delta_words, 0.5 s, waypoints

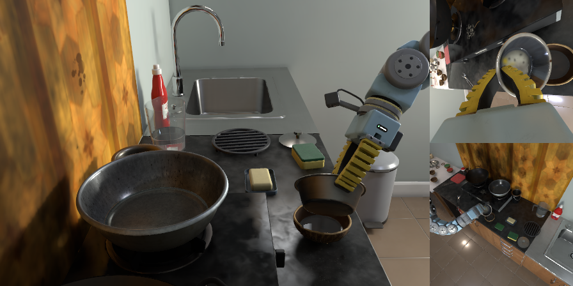R 202 364 557, -52 73 -44, -6 48 87, 1. Base. Camera 534, -2 44 90, 100 4 0

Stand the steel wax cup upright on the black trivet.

R left 24 down 9 away 17 tipaway 20 tipright 4 close 1
